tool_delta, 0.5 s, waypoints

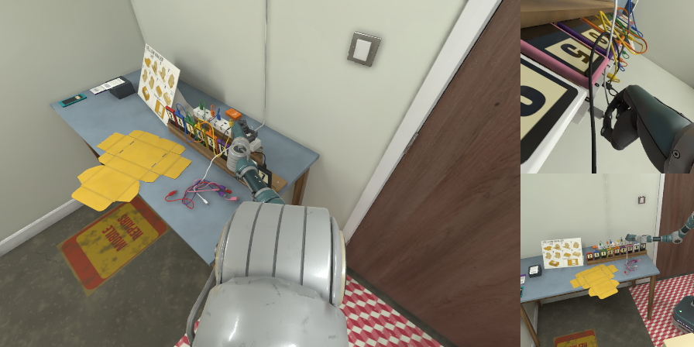R -30 599 749, 63 19 75, -77 2 64, 0, tips 17 38 107, 19 52 109, 7 45 62, -10 43 55, -22 42 51. Base. Head -80 49. Camera 1601, 0 76 66, 100 0 0

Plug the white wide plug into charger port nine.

R512498501499501502500t503517489i504483487m500500500r500500500l500500500
